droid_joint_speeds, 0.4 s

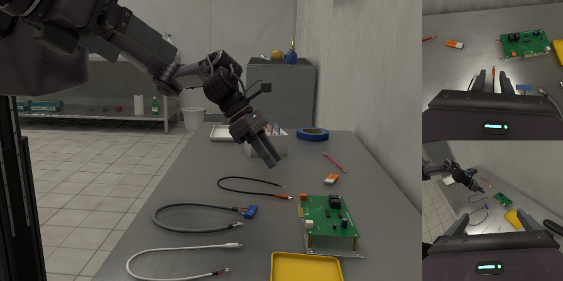R joints -37 74 66 111 -72 37 -123, 446 -348 1173, 49 71 -50, 84 -54 4, 110. L joints 44 25 -51 93 -53 -59 -86, 607 43 911, 62 -13 -78, -20 -98 0, 32. Torso joints 745. Camera 640 -813 1201, -20 94 -28, 98 20 0

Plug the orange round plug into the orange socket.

[0.00, 0.00, 0.00, 0.00, 0.00, 0.00, 0.00, 0.00, 0.07, -0.07, -0.26, -0.28, 0.38, 0.08, -0.14, 0.71, 0.000]
